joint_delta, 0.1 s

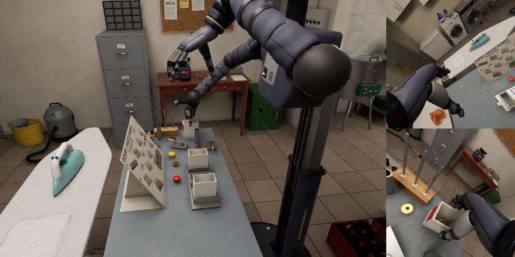R joints 24 66 -63 94 27 -77 126, 397 -512 113, -1 0 -100, 12 -99 0, 76, tips 15 1 124, 21 92 125, 3 92 126, -12 93 121, -28 94 107. L joints 111 60 -73 125 86 -97 64, 441 218 611, 0 0 -100, -100 0 0, 96, tips 15 12 123, 21 -106 124, 4 -106 125, -13 -107 122, -28 -104 102. Torso joints 933. Base. Camera 514 927 807, -9 -88 -46, -99 11 -2

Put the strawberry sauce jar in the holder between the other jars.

R494485497479489511504501t500500500i500500500m500500500r500500500l500500500 B500500500
